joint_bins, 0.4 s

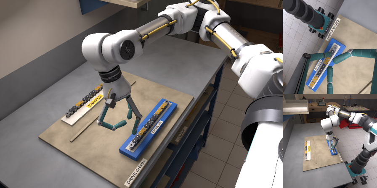R joints 107 40 -89 123 118 -94 85, 414 -89 101, -29 0 -96, 96 -1 -29, 8, tips 0 0 200, 13 8 146, -13 8 146. Torso joints 273. Base. Camera 104 314 694, 43 -63 -65, -84 -54 -3

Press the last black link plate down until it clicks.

138 98 134 110 140 129 142 12 128 128 128 128 128 128 128 128 128 128 128 128 128
